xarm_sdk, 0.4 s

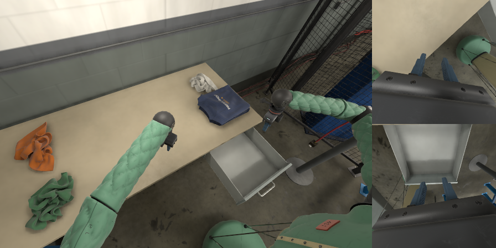R 553 -334 1072, -17 -3 -99, 17 -98 0, 40. L 751 216 1064, 0 1 -100, -86 -50 -1, 40. Base. Camera 409 400 1828, 43 -38 -82, -56 -82 9
right.set_servo_cartesian([553.4, -334.3, 1072.2, -179.8, 9.6, 10.0])
right.set_gripper_position(307)
left.set_servo_cartesian([751.0, 215.6, 1063.9, -179.7, 0.2, -59.7])
left.set_gripper_position(311)
base.move(0.0, 0.0, 0.0)

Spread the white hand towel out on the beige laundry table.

right.set_servo_cartesian([555.4, -333.0, 1071.5, -179.9, 9.7, 10.0])
left.set_servo_cartesian([753.0, 216.9, 1062.1, -179.8, 0.1, -59.7])
base.move(24.5, 16.2, 0.0)
